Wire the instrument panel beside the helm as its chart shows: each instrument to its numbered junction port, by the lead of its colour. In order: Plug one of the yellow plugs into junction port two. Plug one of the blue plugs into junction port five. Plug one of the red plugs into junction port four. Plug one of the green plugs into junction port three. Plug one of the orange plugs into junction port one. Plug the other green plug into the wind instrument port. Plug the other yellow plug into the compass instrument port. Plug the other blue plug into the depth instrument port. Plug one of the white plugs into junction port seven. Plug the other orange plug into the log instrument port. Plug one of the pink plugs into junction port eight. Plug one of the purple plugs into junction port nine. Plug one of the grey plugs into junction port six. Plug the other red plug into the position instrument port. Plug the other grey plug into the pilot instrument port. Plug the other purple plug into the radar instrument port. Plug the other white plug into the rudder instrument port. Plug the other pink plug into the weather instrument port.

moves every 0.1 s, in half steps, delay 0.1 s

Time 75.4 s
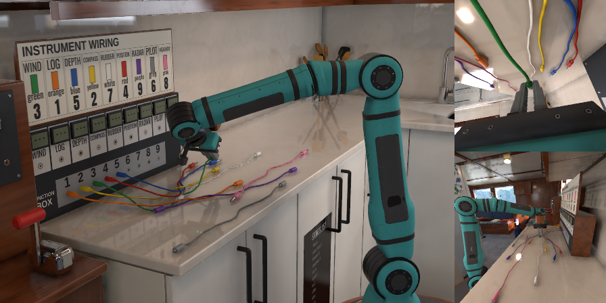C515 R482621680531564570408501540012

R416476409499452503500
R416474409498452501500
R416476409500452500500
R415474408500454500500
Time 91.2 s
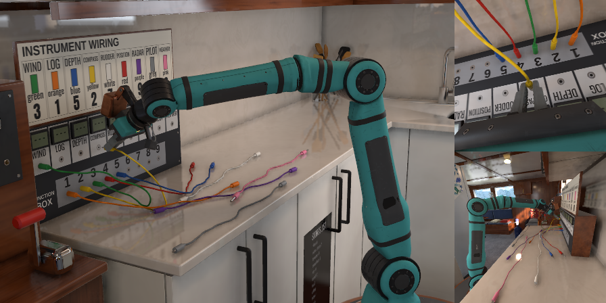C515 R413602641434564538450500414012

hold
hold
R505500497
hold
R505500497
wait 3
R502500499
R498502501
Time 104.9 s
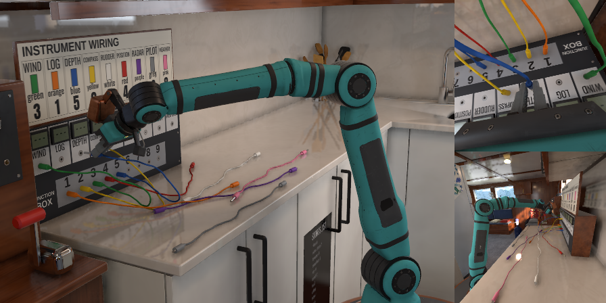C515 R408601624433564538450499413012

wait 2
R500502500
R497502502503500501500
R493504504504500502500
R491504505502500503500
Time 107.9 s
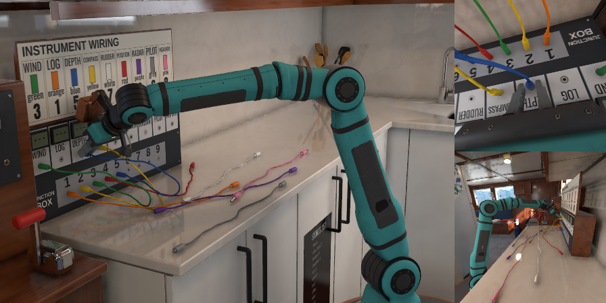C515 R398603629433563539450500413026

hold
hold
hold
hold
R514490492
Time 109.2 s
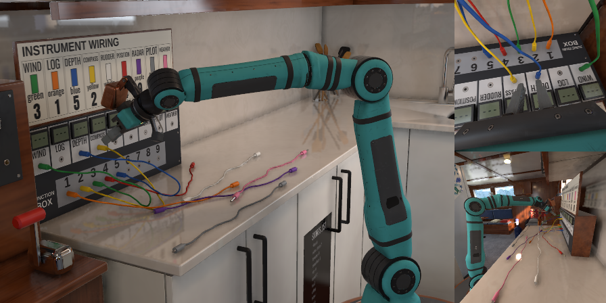C515 R416593629426562526466500406023

R553504529499454498500
R552504528500454498500
R553506528500454498500
R553508527500454498500
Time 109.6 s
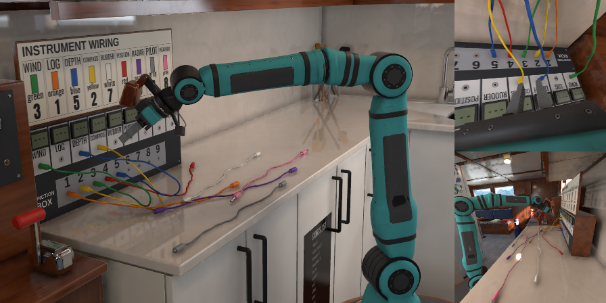C515 R425594634422563505494500400023

R553508527500454500500
R553508526500454500500
R553510526500452500500
R552512526500452498500
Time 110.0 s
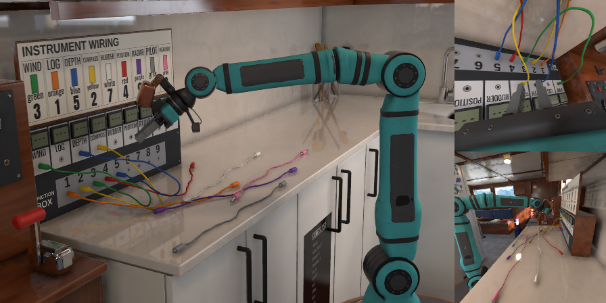C515 R434596640424563484521500402023

R551514526500452498500
R551512525500452500500
R552512526500452500500
R552514526500454500500
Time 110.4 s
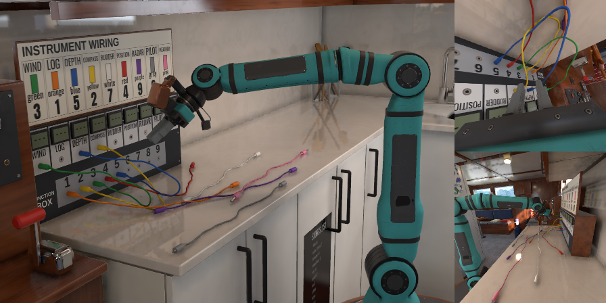C515 R443598645432563463548500412023

R552518526501454498500
R551522525501452498500
R550526527501452498500
R549530526500452497500
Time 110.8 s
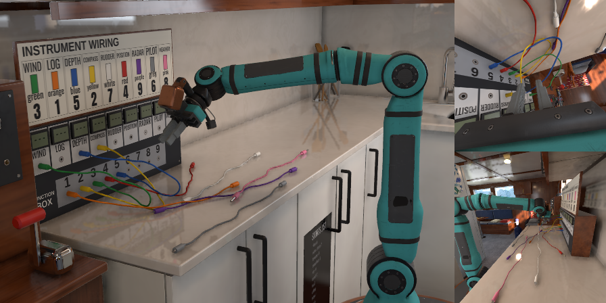C515 R451601650445563446571501429023

R549534526500454497500
R549538525500454497500
R550542526502456499500
R550548528501462497500
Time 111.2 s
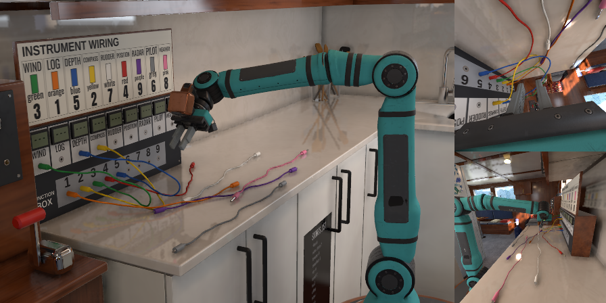C515 R459607655462563433587501451023

R548550527501470497500
R539546524501480497500
R533536517
R521522510
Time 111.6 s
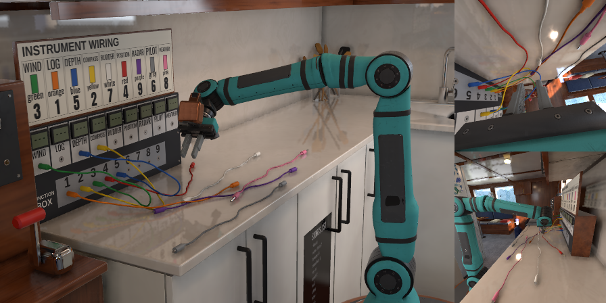C515 R467615660474564427594501466023

hold
hold
hold
hold
hold
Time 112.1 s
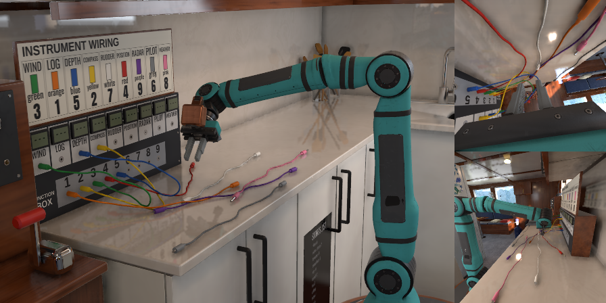C515 R468617660475564428594500467023

hold
R502498499
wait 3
R500506487
R499512473500502500500
R499522454502506499500
R498528441502510499500
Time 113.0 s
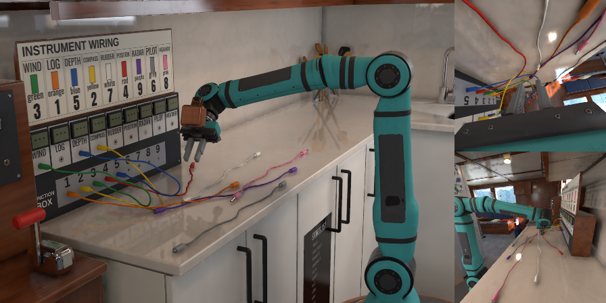C515 R468617659475564428594500467023

R498538424500516500500
R496546412500522500500
R495550409500524500500
R496550414501522502500
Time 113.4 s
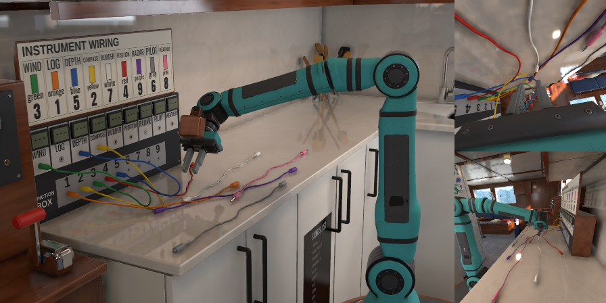C515 R467624647469565430591500459023

R495554431501516502500
R496554450500510500500
R498546471500506500500
R498534485
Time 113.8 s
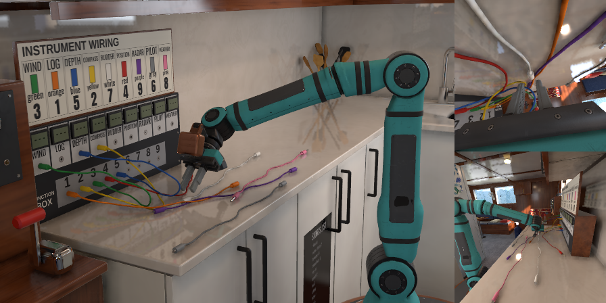C515 R466633634462565434586500450023

R500518493
hold
hold
R501502497500500500477
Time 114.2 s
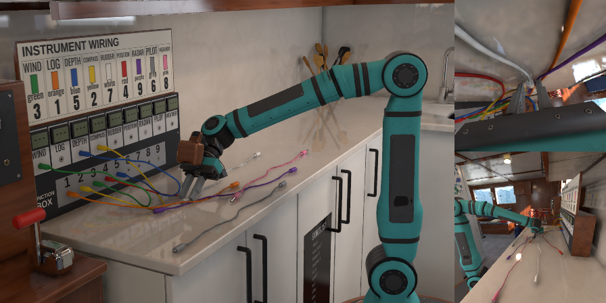C515 R466637632461565435586500448023

hold
hold
hold
hold
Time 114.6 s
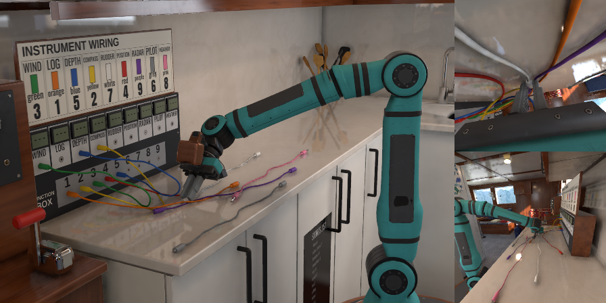C515 R466637632461564434586500448012

hold
R503488501
R504472502
R508448505
R509428507
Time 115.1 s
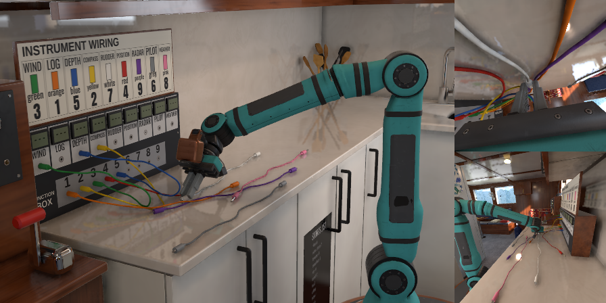C515 R466635633461565435586500448012

R507408508501504502500
R502396511500508500500
R493404519500520500500
R483420530498534501500
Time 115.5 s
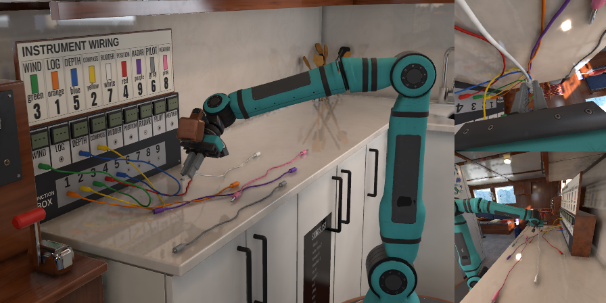C515 R466619634459565436584500446012

R478442536499542503500
R477458540500546503500
R477468538501546502500
R477472539501546501500
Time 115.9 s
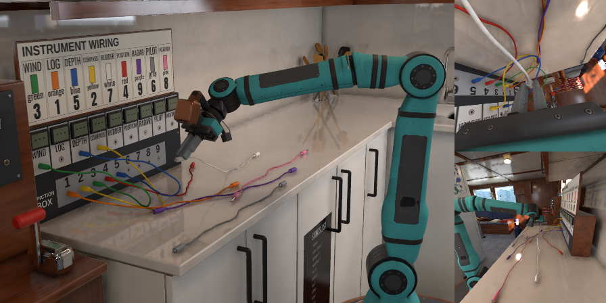C515 R462609641444564447569500427012

R476476540502546501500
R476482542502546501500
R477488542500548500500
R475494543500548500500
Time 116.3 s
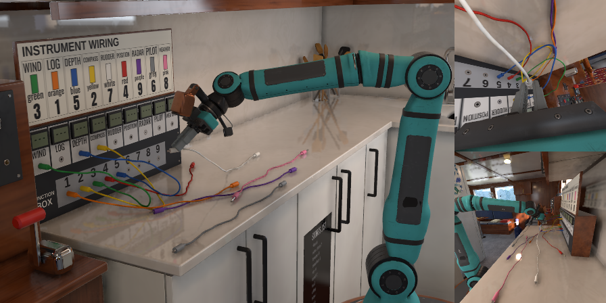C515 R458605648432564465546500411012

R475500543502546501500
R474508544502546501500
R476516543502546501500
R478522540502548500500
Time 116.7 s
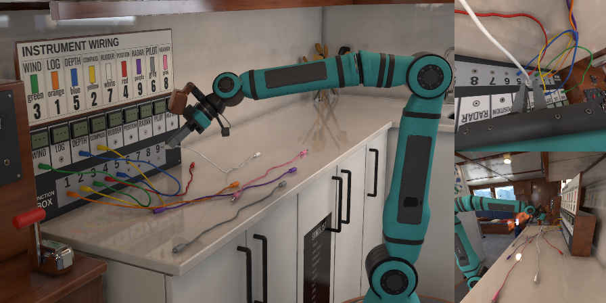C515 R453605657425564485520500402012

R480528537502546500500
R481534534502546500500
R483538532500546500500
R483538529500546500500
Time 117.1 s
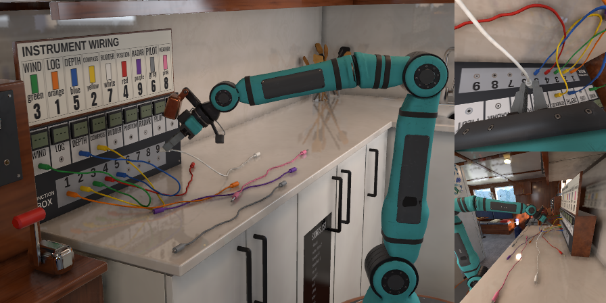C515 R449609664424564506492500400012

R483538528502546500500
R479540530502546502500
R473544534502544501500
R466550537501542502500
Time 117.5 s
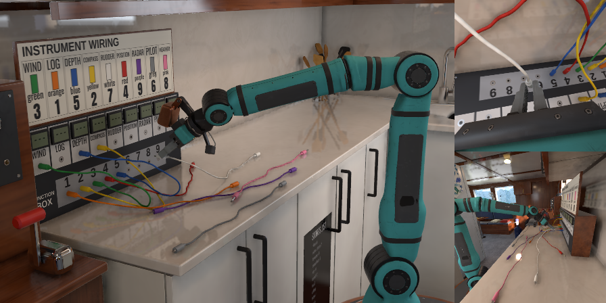C515 R445616670428564527465500406012

R459548536500530500500
R452544534500518500500
R458530527
R468520521
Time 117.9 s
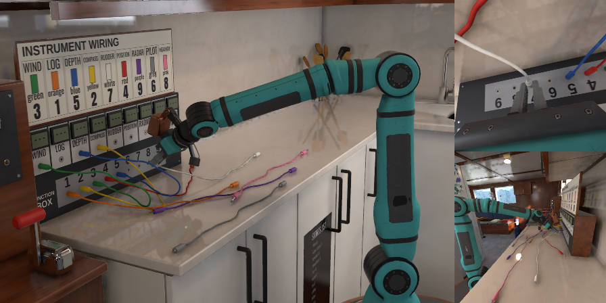C515 R437624676434564538450500413012

R483508510
hold
R499500498
hold
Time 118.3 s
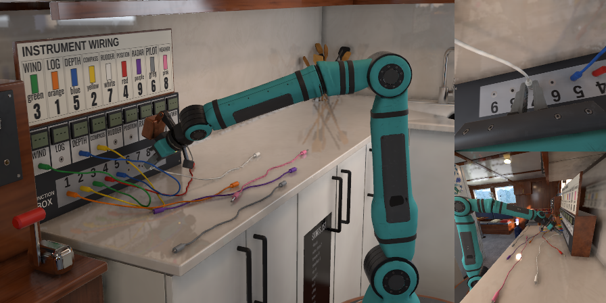C515 R434626679434564539450500414012

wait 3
R500500500
R495500503
R491500505
R490500506
R491498505
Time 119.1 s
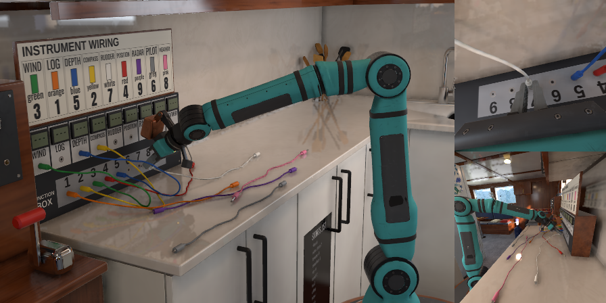C515 R433626679434564539450500413012

R491498505
R491500505
R490500506
R490500506
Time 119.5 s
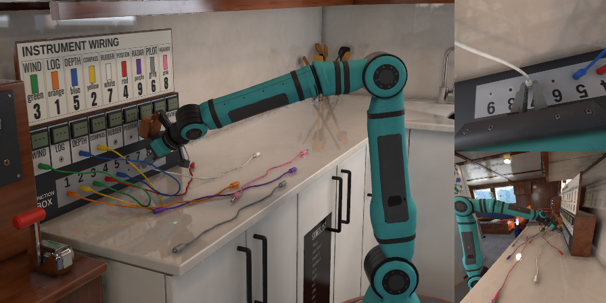C515 R431626680434564539450500414012

R488500507
hold
R493500504
hold
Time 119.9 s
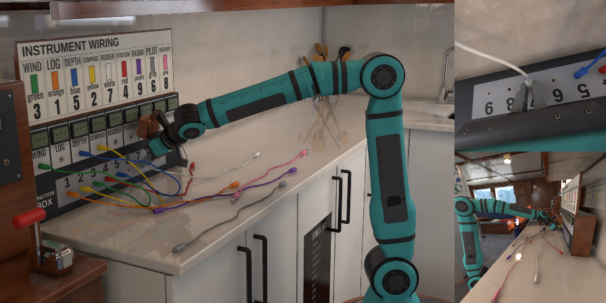C515 R429626681434565538450500414012

hold
R500498500
R502500499501500502515
R503498498501500502511
R503500498
hold
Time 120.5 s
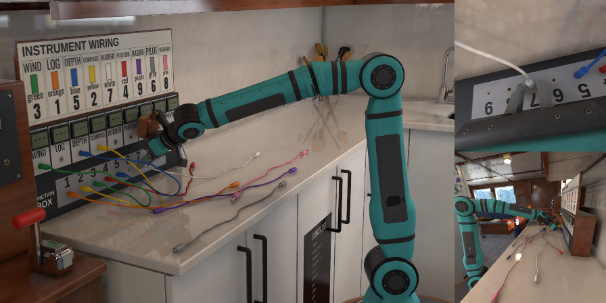C515 R429626682434565538450500414024

hold
hold
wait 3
R502500496
hold
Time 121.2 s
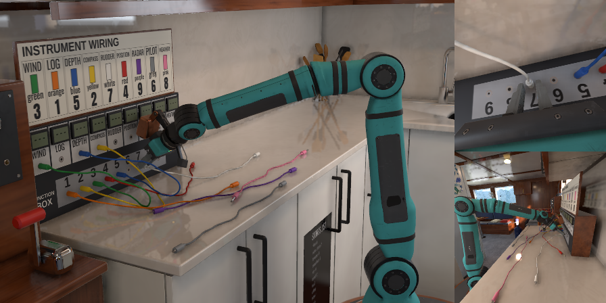C515 R429626681434564539450500414023

hold
R503500498
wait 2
R512492493
R524482486
R539468475501502502500
R551458468501506502500
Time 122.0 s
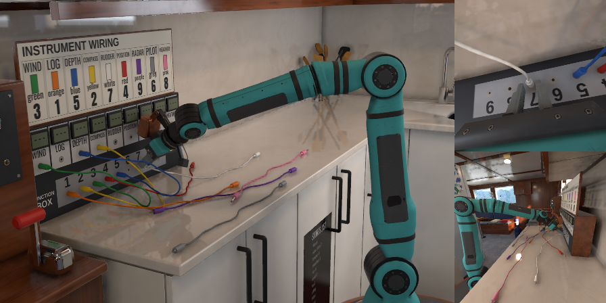C515 R431625680434564539450500414023

R561456462500516500500
R566462458499528498500
R564472459499538498500
R557482463500544500500
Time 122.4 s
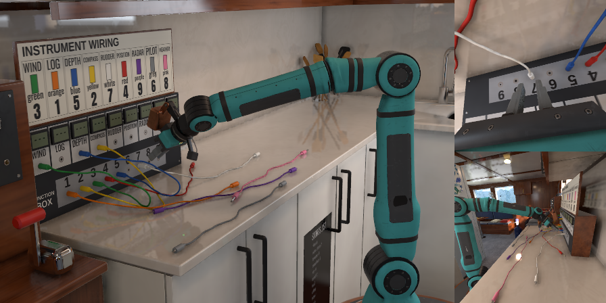C515 R440617675437564544443500418023

R553490463500546500500
R551494464500546500500
R550498465501546499500
R552500466501546498500
